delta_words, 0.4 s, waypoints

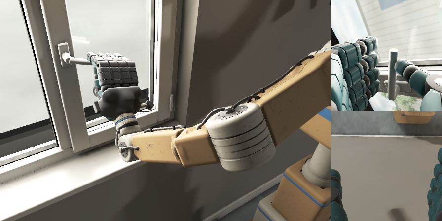R 763 332 1159, 1 100 0, -85 0 -53, 156, tips 0 -96 181, 43 93 184, 14 93 184, -14 93 184, -43 93 184. L -167 435 756, -42 -44 80, -48 85 21, 26, tips 0 28 180, 43 -24 184, 14 -24 184, -14 -24 184, -43 -24 184. Camera 1819, 3 62 79, 100 -4 0

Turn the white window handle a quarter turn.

R right 3 near 1 tipaway 0 L right 7 up 35 away 2 tipaway 10 cw 1 tipright 8 close 20t500472489i500500500m500500500r500500500l500500500
